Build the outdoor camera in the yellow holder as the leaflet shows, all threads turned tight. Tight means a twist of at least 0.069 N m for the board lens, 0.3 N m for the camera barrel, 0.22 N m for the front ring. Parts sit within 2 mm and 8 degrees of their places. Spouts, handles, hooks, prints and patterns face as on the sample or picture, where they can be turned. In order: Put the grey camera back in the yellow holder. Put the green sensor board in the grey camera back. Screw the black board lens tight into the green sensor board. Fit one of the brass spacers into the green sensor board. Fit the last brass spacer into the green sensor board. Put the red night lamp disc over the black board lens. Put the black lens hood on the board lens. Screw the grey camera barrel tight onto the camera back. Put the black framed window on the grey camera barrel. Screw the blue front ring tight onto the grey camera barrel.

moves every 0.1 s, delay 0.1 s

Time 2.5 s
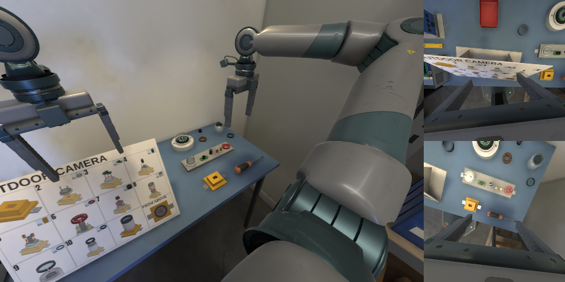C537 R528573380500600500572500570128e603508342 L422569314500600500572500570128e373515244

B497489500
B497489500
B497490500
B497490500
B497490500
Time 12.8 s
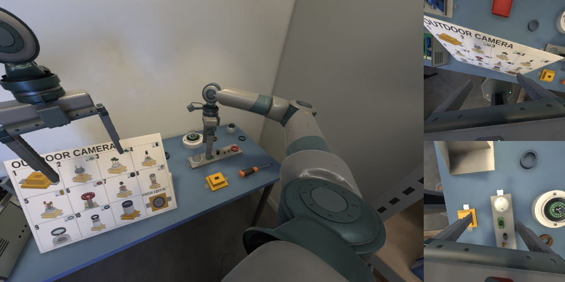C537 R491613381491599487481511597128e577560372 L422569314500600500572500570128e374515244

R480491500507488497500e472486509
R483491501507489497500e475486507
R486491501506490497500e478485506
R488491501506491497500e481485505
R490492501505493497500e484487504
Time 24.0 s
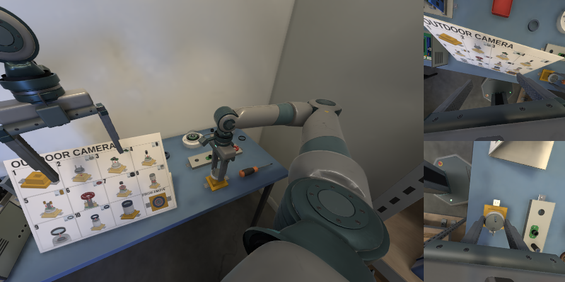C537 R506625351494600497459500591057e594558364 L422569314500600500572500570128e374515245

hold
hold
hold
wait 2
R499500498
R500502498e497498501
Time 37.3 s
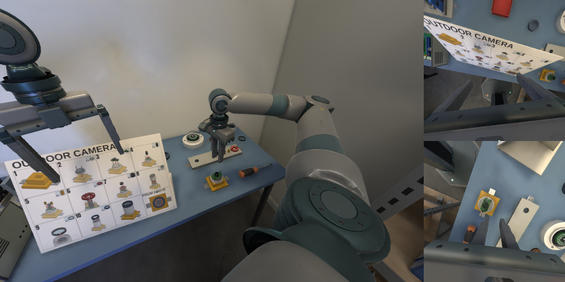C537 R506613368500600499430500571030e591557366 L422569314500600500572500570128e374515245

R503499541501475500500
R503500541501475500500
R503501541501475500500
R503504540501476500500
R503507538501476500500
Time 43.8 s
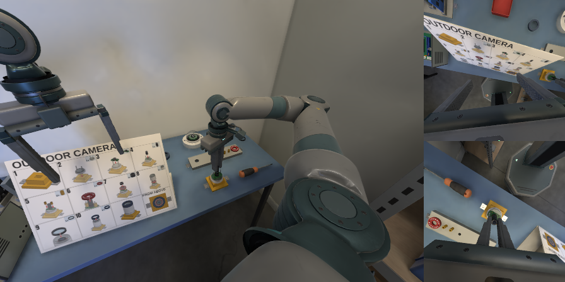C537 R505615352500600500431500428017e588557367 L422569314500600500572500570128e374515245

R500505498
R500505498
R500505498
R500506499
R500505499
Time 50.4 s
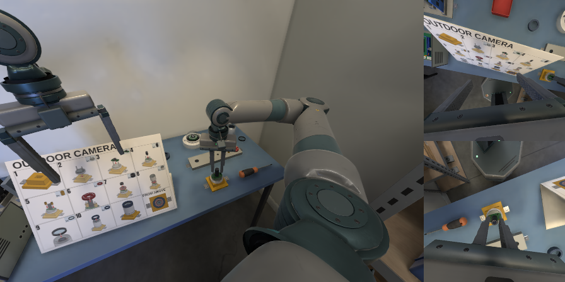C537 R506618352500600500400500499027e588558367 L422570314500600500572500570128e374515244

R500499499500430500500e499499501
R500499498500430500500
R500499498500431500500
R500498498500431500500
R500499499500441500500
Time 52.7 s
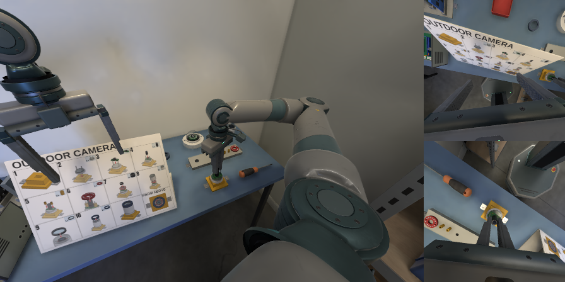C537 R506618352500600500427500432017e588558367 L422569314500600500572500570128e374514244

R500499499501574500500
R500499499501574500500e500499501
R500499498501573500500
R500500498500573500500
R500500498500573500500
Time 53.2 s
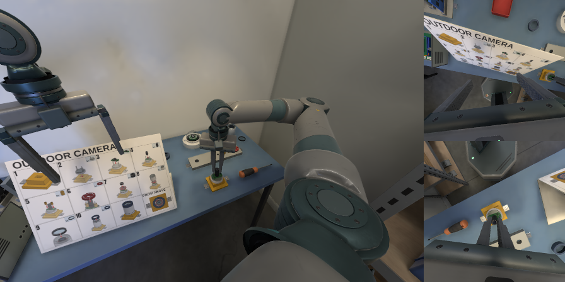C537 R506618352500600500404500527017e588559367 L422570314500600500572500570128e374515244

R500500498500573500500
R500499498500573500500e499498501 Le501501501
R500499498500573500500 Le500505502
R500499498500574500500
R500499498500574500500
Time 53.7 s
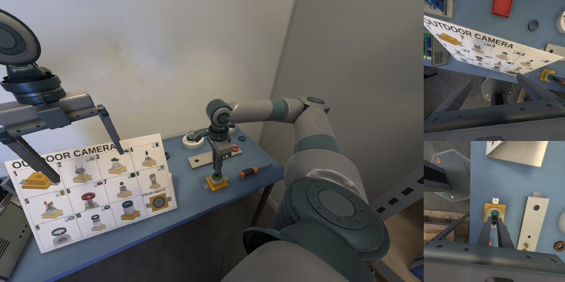C537 R506618352500600501483499599017e588558367 L422569314500600500572500570128e374515244

R500500498500574500500
R500500498500573500500
R500500498500573500500e500498500 Le500502502
R500500498499573501500
R500500498499573501500
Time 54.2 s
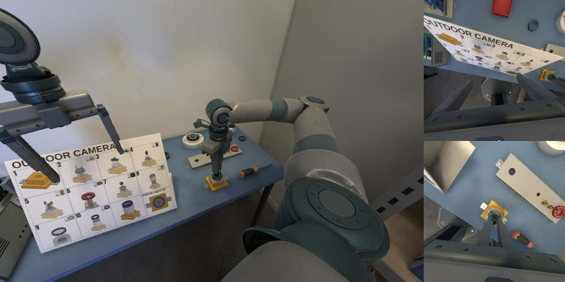C537 R505618352500600501576499565017e588557367 L422569314500600500572500570128e374515245

R500500498499573500500
R500499498500574500500
R500499498500574500500
R500499498500574500500e499499501
R500500498500569500500
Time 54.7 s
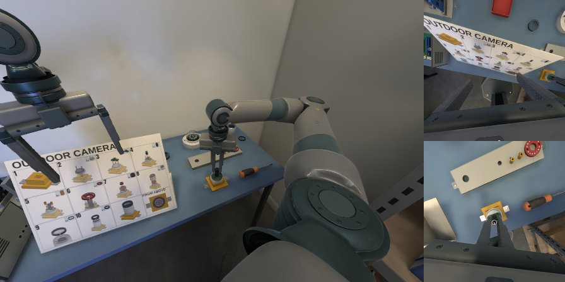C537 R506618352500600501595500469017e588558367 L422569314500600500572500570128e374515245

R500500499500550500500
R500499499500528500510
hold
R500499499
hold
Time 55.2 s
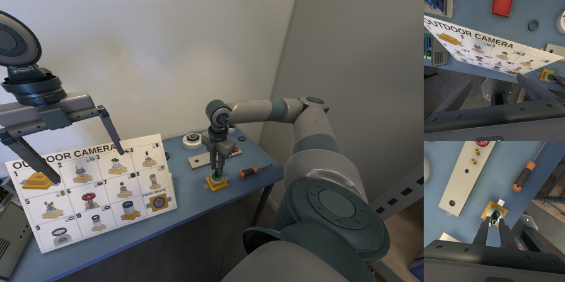C537 R506618352500600500573500431027e588558367 L422570314500600500572500570128e374516245

R500499498500497500500
R500499498500478500500
R500499498500456500500
R500499499500439500500
R500498499500431500500e500498500 Le501501502
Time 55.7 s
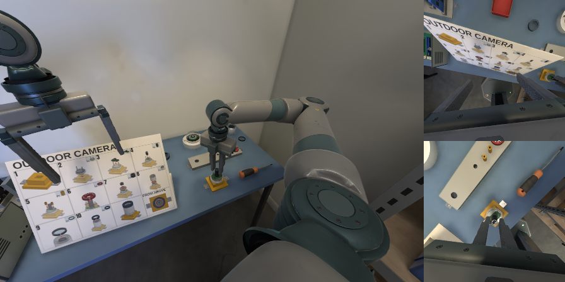C537 R506618351500600500589500454027e588558367 L422570314500600500572500570128e374516245

R500498499500429500500
R500498499500428500500
R500499498500428500500
R500499498500428500500
R500499499500428500500
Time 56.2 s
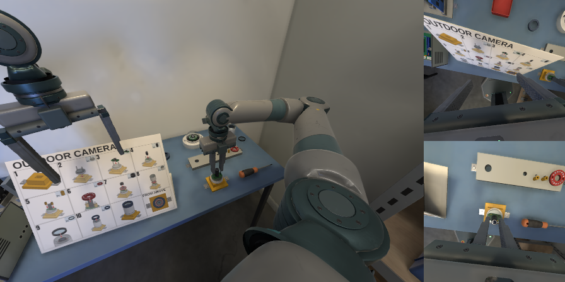C537 R506618352500600500587500549027e588558367 L422570314500600500572500570128e374515245

R500499499500427500500
R500499499500427500500e499499501
R500499498501428500500
R500499499501428500500
R500499498501428500500
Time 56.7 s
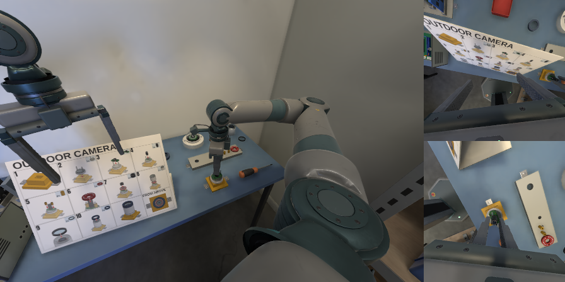C537 R506618352500600500495500600027e589558367 L422570314500600500572500570128e374515245

R500499499500428500500
R500499498500428500500
R500499499500428500500e499499501
R500499498500427500500
R500499499500427500500
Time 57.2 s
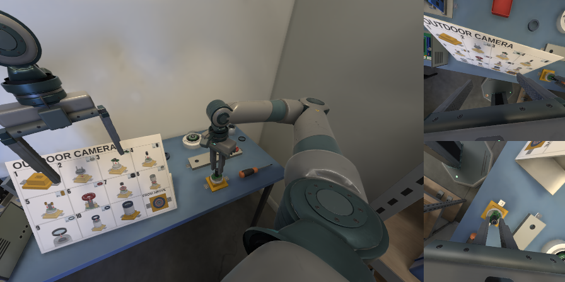C537 R506618351500600500412500548027e588558367 L422570314500600500572500570128e374515245

R500498499501428500500
R500499499501428500500
R500499499501428500500
R500499498500428500500e499499501
R500499498500428500500
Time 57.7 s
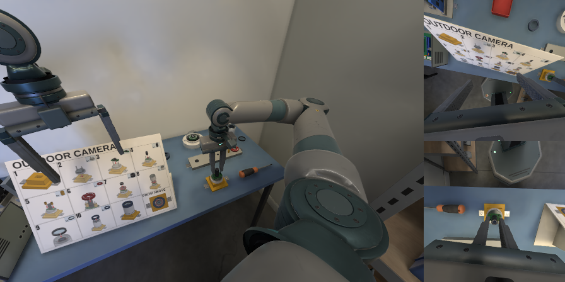C537 R506618352500600500408500460027e588559367 L422570314500600500572500570128e374515245

R500499498500428500500
R500498499500431500500
R500499499500450500500
R500499499500472500500
hold
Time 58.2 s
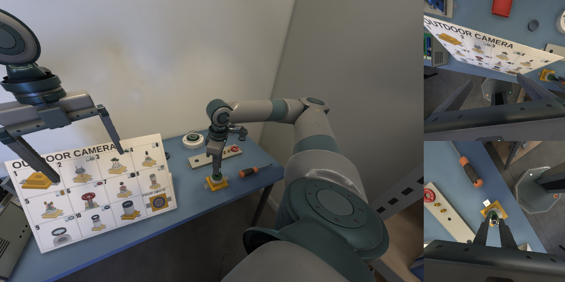C537 R506618352500600500473500404027e588559367 L422569314500600500572500570128e374515245

hold
hold
R500499498500500500486
hold
hold
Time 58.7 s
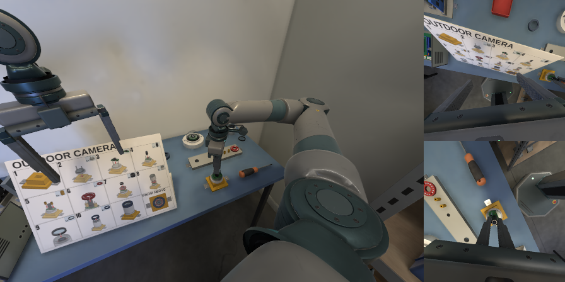C537 R506618352500600500478500402017e588559367 L422569314500600500572500570128e374515245

hold
hold
R500499499500500500494
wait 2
R500499498500523500500
R500499498500545500500
R500499498500564500500e498498501
R500499498500570500500
R500499498500572500500
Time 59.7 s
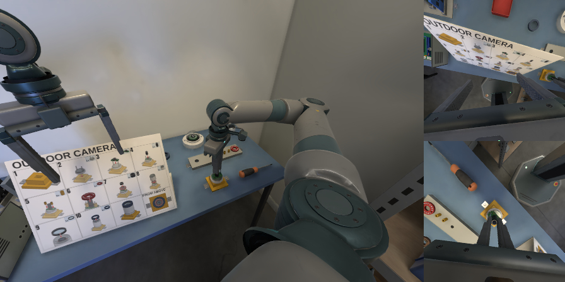C537 R506618352500600500444500417017e589559367 L422569314500600500572500570128e374515245

R500499499500573500500
R500499499500573500500
R500499499500573500500
R500499498500573500500e499498501
R500499498500574500500
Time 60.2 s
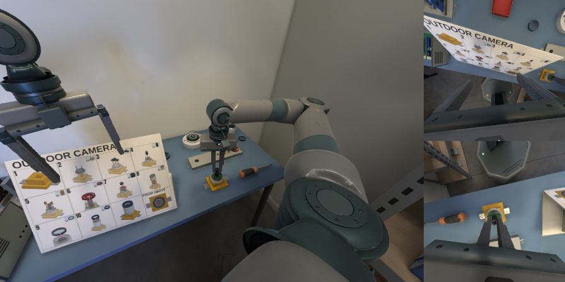C537 R506618352500600500401500514017e589559367 L422569314500600500572500570128e374515245

R500499498500574500500
R500499498500574500500
R500499498500573500500
R500499498500573500500e499499501
R500499499500573500500
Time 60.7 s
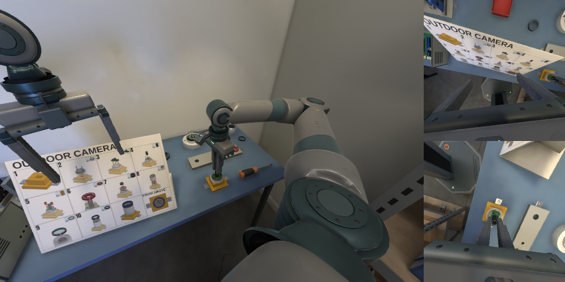C537 R506618352500600500452500588017e588559367 L422570314500600500572500570128e374515245

R500499499500573500500
R500499499500573500500
R500499498500573500500
R500499498500574500500e499498500 Le501501502
R500499498500574500500
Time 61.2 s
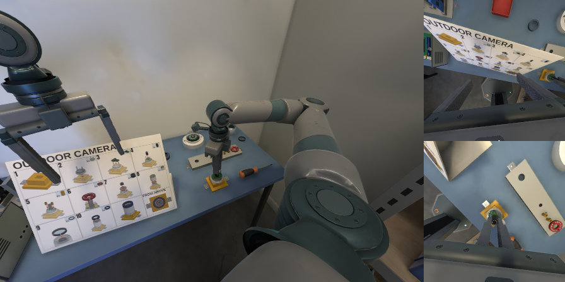C537 R506619352500600500550500587017e588559367 L422570314500600500572500570128e374516245

R500499498500574500500
R500499498500573500500
R500499498500573500500
R500499498500573501500
R500499498500573501500e501498500
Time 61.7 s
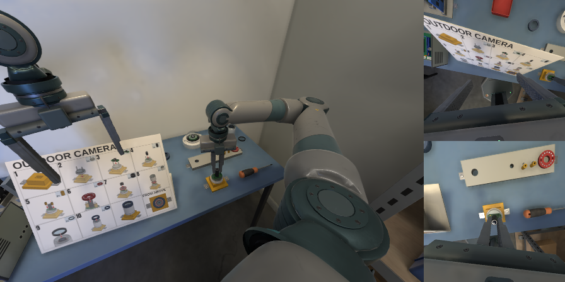C537 R506618352500600500600500492017e588558367 L422570314500600500572500570128e374515245

R500499499500570501500
R500499499500551500500
R500499499500529500511
hold
hold
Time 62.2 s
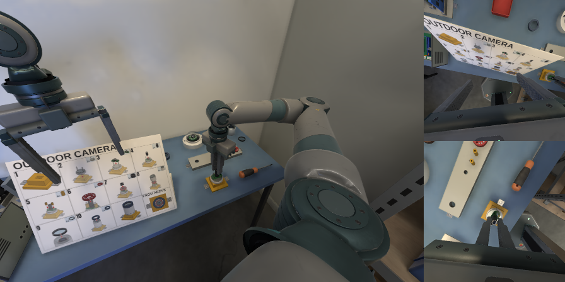C537 R506619352500600500569500427028e588558367 L422570314500600500572500570128e373516245

hold
R500499498500496500500
R500499498500478500500
R500499498500457500500
R500499499500441500500
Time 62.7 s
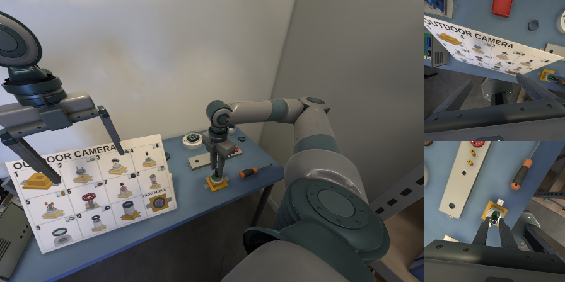C537 R506619352500600500571500430028e588558367 L422570314500600500572500570128e373516245

R500499499500434500500
R500498499500432500500e499498501 Le501501502
R500498499500431500500
R500498499501431500500
R500499498501431500500
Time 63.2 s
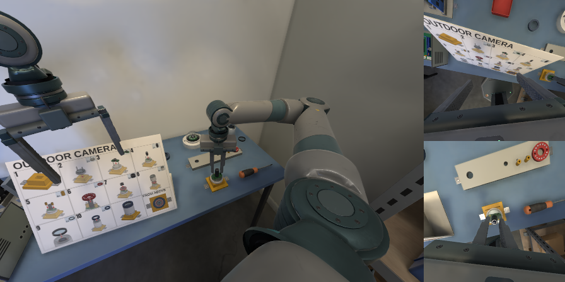C537 R506619352500600500600500510028e589558367 L422570314500600500572500570128e374516245

R500499498501431500500
R500499498500431499500
R500499499500431499500
R500499499500431499500e498499501 Le501501501
R500499499500431500500
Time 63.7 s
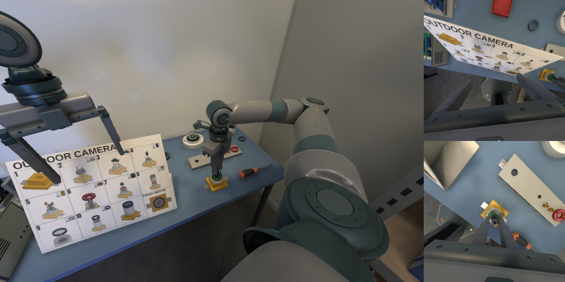C537 R506619352500600500548500587028e588559367 L422570314500600500572500570128e374515245

R500499499500430500500
R500499498500430500500
R500499498500430500500
R500499498500431500500
R500499499500431500500e500499501
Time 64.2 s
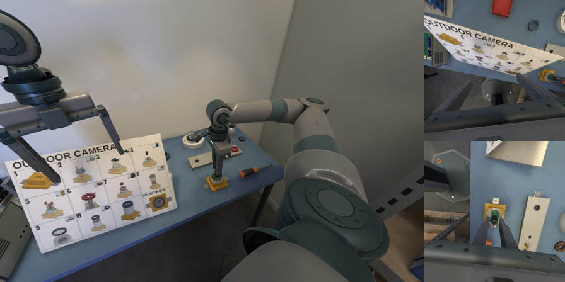C537 R506618351500600500446500584028e588559367 L422570314500600500572500570128e374515245

R500499499500431500500
R500498499500431500500
R500498499500431500500
R500499499500431500500
R500499499500431500500
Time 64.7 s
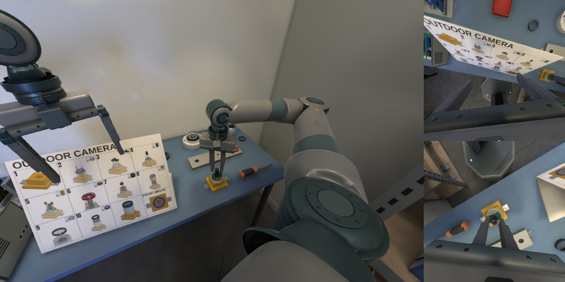C537 R506618352500600500400500504028e588559367 L422570314500600500572500570128e374515245

R500499499500431500500
R500499498500430500500e500499500 Le501501502
R500499498500430500500
R500499498500431500500
R500499499500434500500
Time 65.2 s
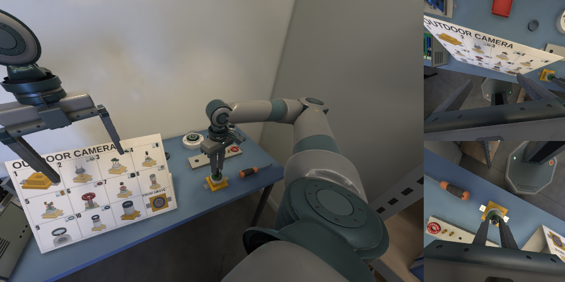C537 R506618352501600500441500420028e588559367 L422570314500600500572500570128e374515245

R500499499500452500500
hold
hold
hold
hold
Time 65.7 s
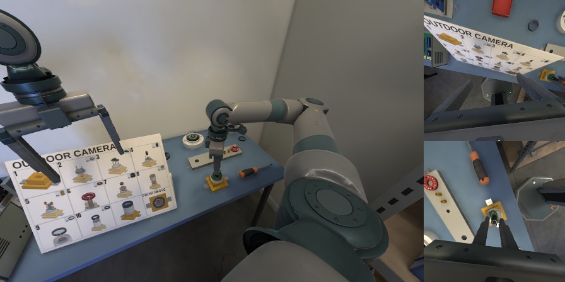C537 R506618352500600500488500401028e588559367 L422570314500600500572500570128e374515245

R500499498500500500485
hold
hold
hold
R500499499500500500494
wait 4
R500499498500523500500
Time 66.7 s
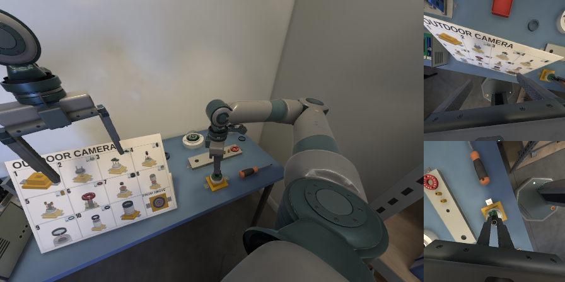C537 R506618352500600500488500401017e588559367 L422570314500600500572500570128e374515245

R500499498500545500500
R500499498500564500500e501497501
R500499498501570500500
R500499498501572500500
R500499499501573500500
